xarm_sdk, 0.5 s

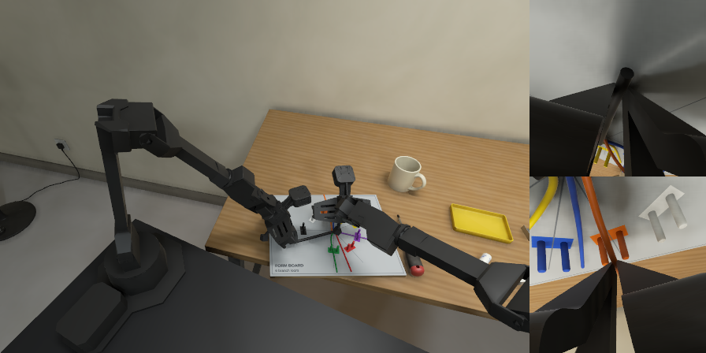R 438 103 861, 57 39 -72, -54 84 4, 2. L 319 161 828, 24 -50 -83, 75 64 -16, 7. Camera -133 36 1511, 65 31 -69, 44 -90 0
right.set_servo_cartesian([437.9, 102.5, 860.6, 177.2, 43.5, -149.5])
right.set_gripper_position(27)
left.set_servo_cartesian([318.8, 161.5, 828.0, -168.9, 31.9, 136.0])
left.set_gripper_position(90)

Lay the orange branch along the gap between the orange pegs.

right.set_servo_cartesian([449.7, 102.2, 831.8, 177.5, 37.8, -149.3])
right.set_gripper_position(3)
left.set_servo_cartesian([318.8, 161.5, 828.0, -168.8, 31.9, 136.2])
left.set_gripper_position(0)
